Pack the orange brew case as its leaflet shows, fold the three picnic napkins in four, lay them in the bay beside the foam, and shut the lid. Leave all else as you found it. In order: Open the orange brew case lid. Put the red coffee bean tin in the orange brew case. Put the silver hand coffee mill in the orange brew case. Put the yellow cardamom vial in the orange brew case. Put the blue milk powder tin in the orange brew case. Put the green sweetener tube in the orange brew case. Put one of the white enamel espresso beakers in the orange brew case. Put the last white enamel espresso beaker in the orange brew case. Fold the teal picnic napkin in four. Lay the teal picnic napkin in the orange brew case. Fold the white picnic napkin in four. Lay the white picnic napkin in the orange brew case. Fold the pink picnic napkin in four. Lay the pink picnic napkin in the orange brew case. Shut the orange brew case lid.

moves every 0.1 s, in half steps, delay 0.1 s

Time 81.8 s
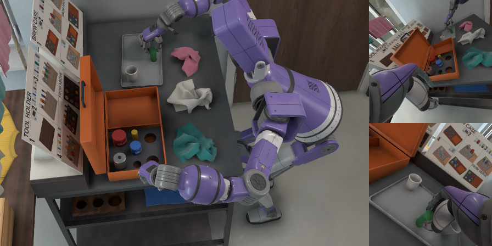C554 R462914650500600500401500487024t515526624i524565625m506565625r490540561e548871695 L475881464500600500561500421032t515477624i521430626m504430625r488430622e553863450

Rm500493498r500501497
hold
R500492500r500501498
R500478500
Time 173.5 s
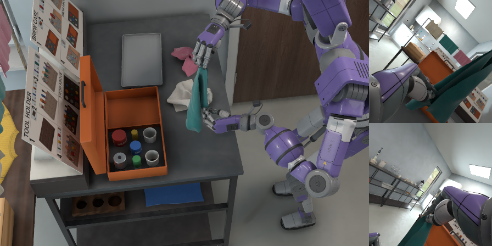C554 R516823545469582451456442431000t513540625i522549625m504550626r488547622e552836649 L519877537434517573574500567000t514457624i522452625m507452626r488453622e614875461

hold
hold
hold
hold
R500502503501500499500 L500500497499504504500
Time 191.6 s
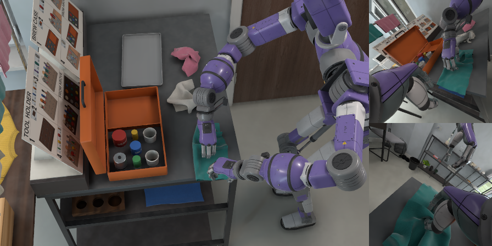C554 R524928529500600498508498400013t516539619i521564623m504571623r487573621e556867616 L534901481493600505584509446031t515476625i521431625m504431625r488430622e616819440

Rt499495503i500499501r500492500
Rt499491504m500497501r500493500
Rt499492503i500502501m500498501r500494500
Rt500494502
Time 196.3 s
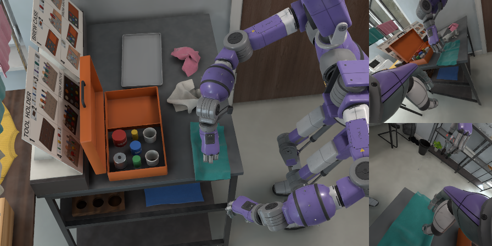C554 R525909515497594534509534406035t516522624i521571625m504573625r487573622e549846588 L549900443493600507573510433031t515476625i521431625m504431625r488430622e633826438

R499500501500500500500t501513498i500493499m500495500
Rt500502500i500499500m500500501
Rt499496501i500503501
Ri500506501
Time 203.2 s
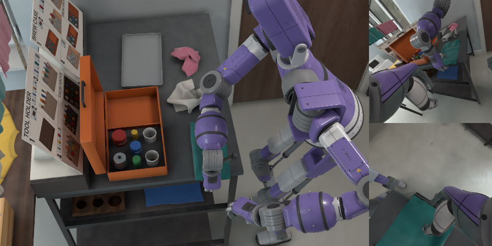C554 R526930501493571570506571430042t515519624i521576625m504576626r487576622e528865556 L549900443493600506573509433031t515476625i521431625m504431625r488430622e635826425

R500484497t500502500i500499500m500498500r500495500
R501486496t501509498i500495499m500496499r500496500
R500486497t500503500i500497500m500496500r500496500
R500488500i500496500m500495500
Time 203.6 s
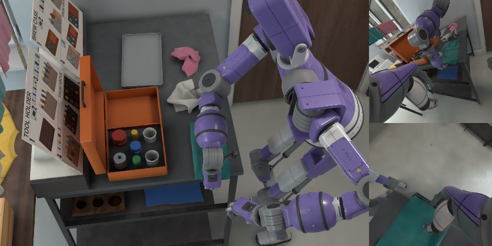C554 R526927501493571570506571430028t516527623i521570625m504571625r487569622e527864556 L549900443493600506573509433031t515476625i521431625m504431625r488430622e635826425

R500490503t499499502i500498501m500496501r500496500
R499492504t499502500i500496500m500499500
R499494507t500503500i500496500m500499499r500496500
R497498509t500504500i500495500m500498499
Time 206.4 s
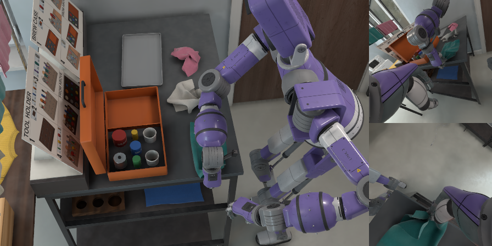C554 R526926501493571570506571429000t507549622i521548625m504571625r488554621e527864557 L549900443493600506573509433031t515476625i521431625m504431625r488430622e635826425

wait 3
R501486496
R501468493499500499500
R497442503490500499500e472476524
R491424522482500499500t509504499i499495498m500498499e451462555
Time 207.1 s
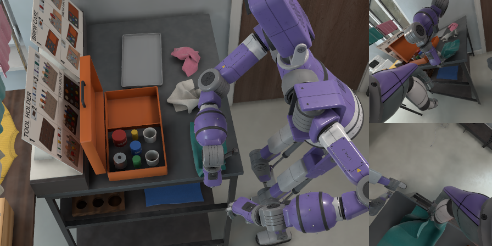C554 R526920500494573568507569428000t507549622i521548625m504569625r488554621e524862558 L549901443493600506573509433031t515476625i521431625m504431625r488430622e635826425

R488414536476504499500t509505499e445456580
R490416543472508498500t509506499i499494498e448454588
R490416543470510497500t509507498i499493497e459460593
R489416544472510498500t509508498m500499500
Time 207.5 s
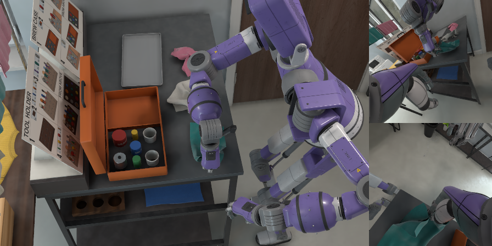C554 R524903508496585553504553415000t507550622i522548625m504568624r488554621e514853576 L549900443493600506573509433031t515476625i521431625m504431625r488430622e635826425

R490418543473510497500t509509498i498492497
R487418546473512497500t509510497i498492497m501498500
R483422547476516499500i498490496
R478424553479520502500t510511496
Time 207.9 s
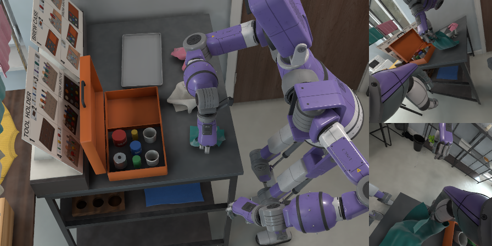C554 R521886516500594535496535407000t506550622i521549625m504567624r488554621e511849593 L549900443493600506573509433031t515476625i521431625m504431625r488430622e635826425

R475426556480524503500t510513495i499488495m500498499
R474426555480524503500t511514495i499487495
R474428555480524503500t511515494m500497499
R475430553482524502500t511516493i499486494
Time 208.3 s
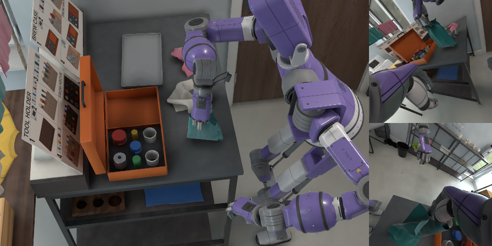C554 R515869529503598519477519404000t506551621i520549625m504566624r488554621e513845610 L549900443493600506573509433031t515476625i521431625m504431625r488430622e635826425

R476428555482524502500t511517493
R475430553483524503500t512518492i500485493m500497499
R470442543486528503500t513519492i501485493
R467458532490530505500t513520491i501485493m500496499
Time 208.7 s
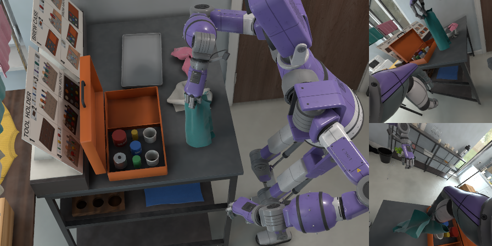C554 R511857537503600508462508408000t505552621i520545624m504566624r488554621e517840623 L549900443493600506573509433031t515476625i521431625m504431625r488430622e635826425

R464464529493532504500t513520491
R464464529494532503500
R466464528494532503500e508474524
R466466528493530504500
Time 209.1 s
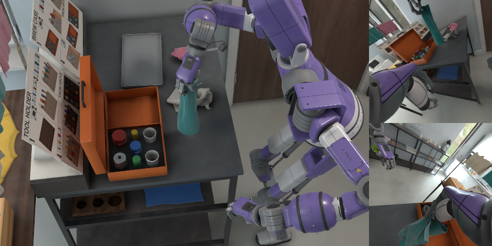C554 R503849543501600502442502419000t505553620i521544623m504567624r488554621e519836628 L549900443493600506573509433031t515476625i521431625m504431625r488430622e635826425

R478478518496520504500
hold
hold
hold
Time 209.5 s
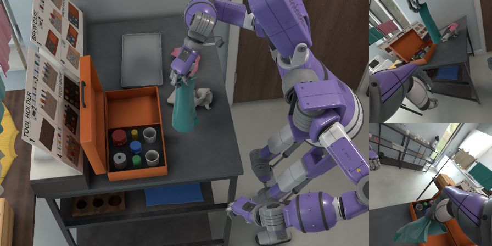C554 R500847545500600500435500424000t505553620i521544623m504567624r488554621e519834630 L549900443493600506573509433031t515476625i521431625m504431625r488430622e635826425

hold
hold
hold
hold
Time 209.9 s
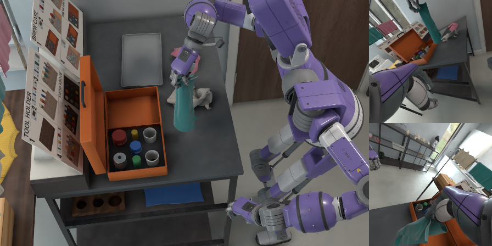C554 R500847545500600500435500424000t505553620i521544623m504567624r488554621e519834630 L549900443493600506573509433031t515476625i521431625m504431625r488430622e635826425

hold
hold
hold
hold
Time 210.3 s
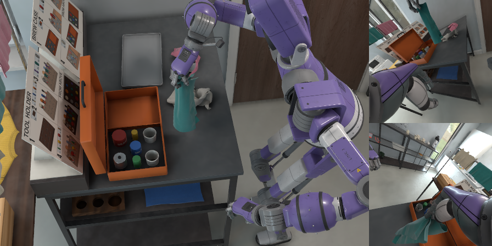C554 R500847545500600500435500424000t505553620i521544623m504567624r488554621e519834630 L549900443493600506573509433031t515476625i521431625m504431625r488430622e635826425

hold
hold
hold
hold
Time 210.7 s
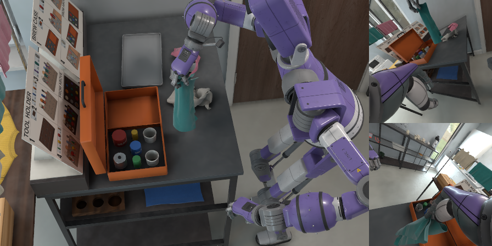C554 R500847545500600500435500424000t505553620i521544623m504567624r488554621e519834630 L549900443493600506573509433031t515476625i521431625m504431625r488430622e635826425

hold
hold
hold
hold
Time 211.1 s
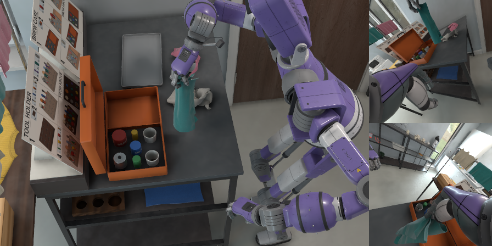C554 R500847545500600500435500424000t505553620i521544623m504567624r488554621e519834630 L549900443493600506573509433031t515476625i521431625m504431625r488430622e635826425

hold
hold
hold
hold
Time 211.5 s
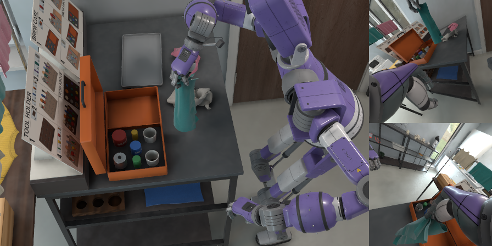C554 R500847545500600500435500424000t505553620i521544623m504567624r488554621e519834630 L549900443493600506573509433031t515476625i521431625m504431625r488430622e635826425

hold
hold
hold
hold
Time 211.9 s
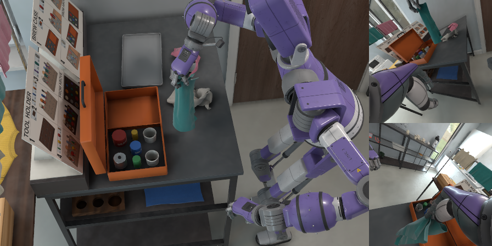C554 R500847545500600500435500424000t505553620i521544623m504567624r488554621e519834630 L549900443493600506573509433031t515476625i521431625m504431625r488430622e635826425

R493498510506486500500
R486496517510472501500
R481494523510466501500
R481496523511466502500
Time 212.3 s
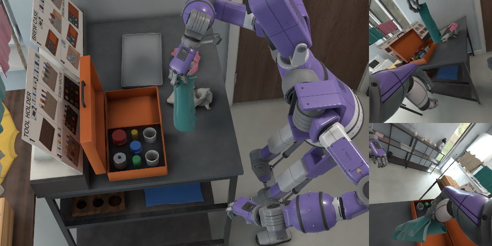C554 R498846548499600505448504415000t505553620i521544623m504567624r488554621e520833631 L549900443493600506573509433031t515476625i521431625m504431625r488430622e635826425

R484496523511468502500
R484496523513468501500
R484494523513466501500
R482494522511466502500
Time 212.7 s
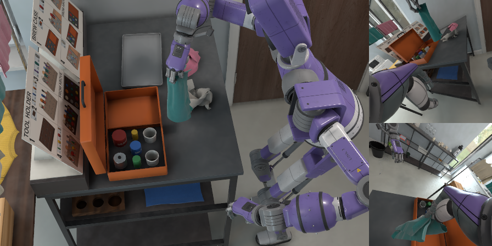C554 R494845554495599514472512405000t505553620i521544623m504567624r488554621e520832631 L549900443493600506573509433031t515476625i521431625m504431625r488430622e635826425

R484494523511466502500
R484496523511466502500
R482498522511466505500
R481498520513466509500
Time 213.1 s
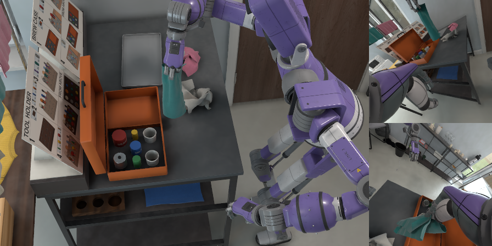C554 R491844558489598519493518402000t506553620i521544623m504567624r488554621e519831630 L549900443493600506573509433031t515476625i521431625m504431625r488430622e635826425

R481498520513466512500
R481500520512466511500
R481500520512466511500
R481500520512466511500
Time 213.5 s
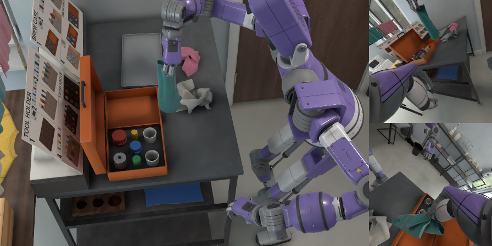C554 R486844563476594523515527405000t506553620i521544623m504567625r488554621e518830629 L549900443493600506573509433031t515476625i521431625m504431625r488430622e635826425

R481498520512466511500
R481500523512466511500
R479500522512466511500
R481500520512466511500e503482508
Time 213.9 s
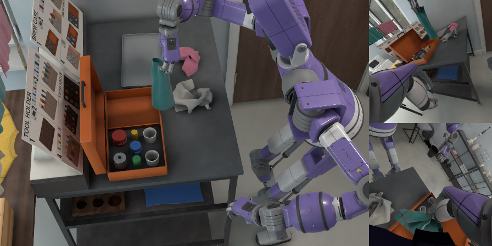C554 R481844567463590523535536414000t506554620i521544623m504567625r488554621e518829629 L549900443493600506573509433031t515476625i521431625m504431625r488430622e635826425

R482500516507468512500e508476515
R485500513505472513500e509486517
R488502510503474514500
R486502509503472514500m500494498
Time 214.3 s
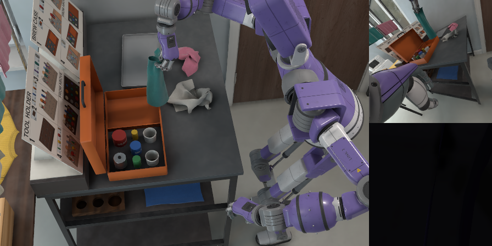C554 R478844570451585517549543425000t506554620i521544623m504568625r488554621e520826632 L549901443493600506573509433031t515476625i521431625m504431625r488430622e635826425

R486502509503472514500
R485502510503472514500
R485502510502472513500
R485502510502472513500
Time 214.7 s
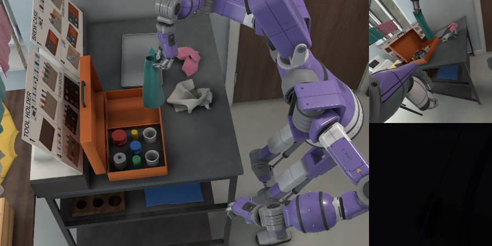C554 R474844571440580507559550437000t506554620i521544623m504568625r488554621e521827634 L549900443493600506573509433031t515476625i521431625m504431625r488430622e635826425

R485504510503472514500
R485504510502472516500
R483502512502472516500
R485502510502476513500
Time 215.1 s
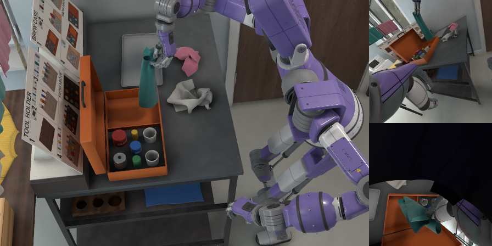C554 R470844573432573495565558450000t506554620i521544623m504568625r488554621e523828636 L549900443493600506573509433031t515476625i521431625m504431625r488430622e635826425

R492502506502484507500
hold
hold
hold
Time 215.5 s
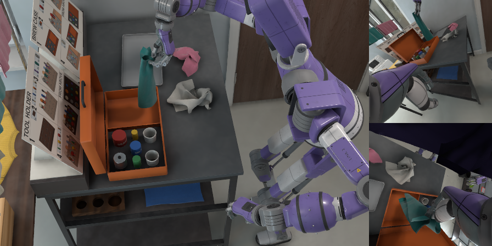C554 R469845574430571491566560455000t506554620i521544623m504568625r488554621e523829637 L549900443493600506573509433031t515476625i521431625m504431625r488430622e635826425

hold
hold
hold
hold
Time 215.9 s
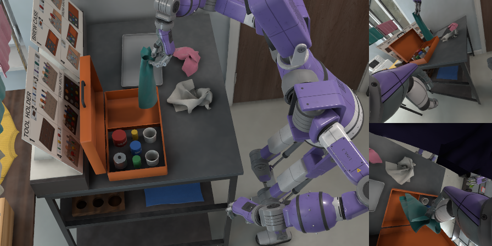C554 R469845574430571491566560455000t506554620i521544623m504568625r488554621e523829637 L549900443493600506573509433031t515476625i521431625m504431625r488430622e635826425

hold
hold
hold
hold
